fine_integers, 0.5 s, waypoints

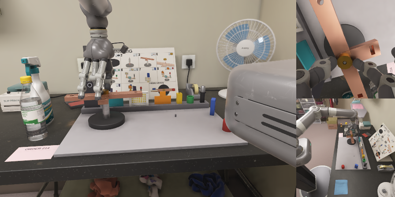R 684 215 153, -1 0 -100, -76 65 1, 31, tips 0 -29 176, 30 96 176, 0 25 178, -30 98 176. Camera -33 357 330, 87 -39 -30, -42 -91 -2
68441,21521,15267,13085,-28459,-143,3057,0,-2914,17643,3034,9625,17572,0,2473,17833,-3034,9787,17556

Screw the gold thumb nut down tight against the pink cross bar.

68380,21464,15203,13158,-28459,-271,4011,0,-3362,17642,3034,12104,16015,0,2933,17835,-3034,12150,15969
